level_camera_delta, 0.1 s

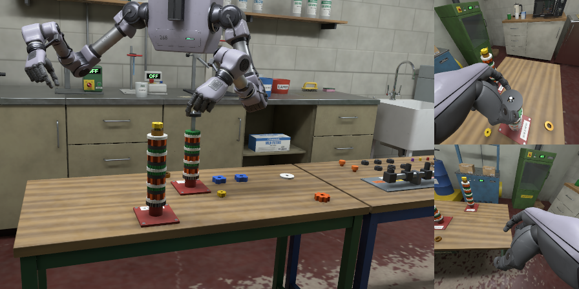R -595 170 1478, 45 89 4, 0 5 -100, 40, tips 15 9 124, 24 84 126, 5 43 74, -11 40 66, -27 38 59. L -63 221 1331, -38 89 24, 45 -5 89, 32, tips 15 -12 124, 23 -73 125, 5 -44 64, -12 -42 58, -27 -39 52. Base. Camera 493, 1 24 97, 100 -6 0

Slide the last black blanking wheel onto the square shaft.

R500500500500500500499t500500500i499500500m500500499r500500500l500500500 L500527500500500500485t500492500i499508498m500500501r500500500l500500500 B500500500
